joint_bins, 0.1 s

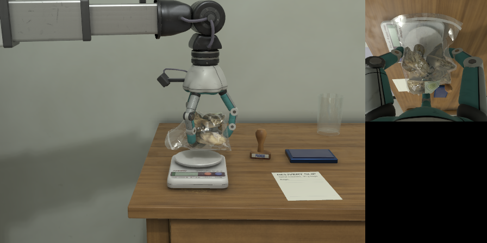R joints -58 124 115 0 -90 -47, 403 579 842, -1 0 -100, -27 96 0, 86, tips 0 -55 147, 43 26 147, -41 24 147. Torso joints 608. Camera 1088 -107 1117, -72 65 -25, 67 74 -1

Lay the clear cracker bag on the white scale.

128 128 128 128 128 128 127 128 128 128 128 128 128 128 128 128 124
